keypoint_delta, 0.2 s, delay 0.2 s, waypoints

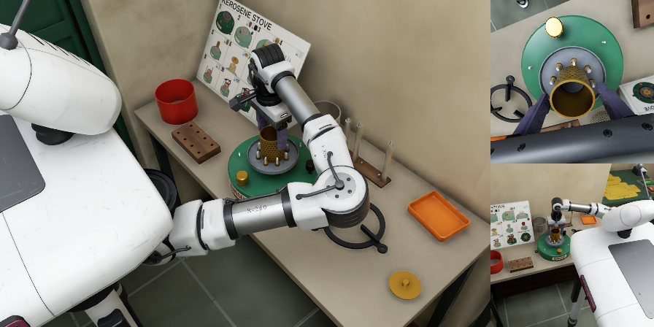R 4 806 844, 0 100 0, -54 0 84, 76. Base. Camera 1773, -6 73 68, 100 8 0

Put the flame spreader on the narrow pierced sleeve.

R511465486478501535522501468 B500500500
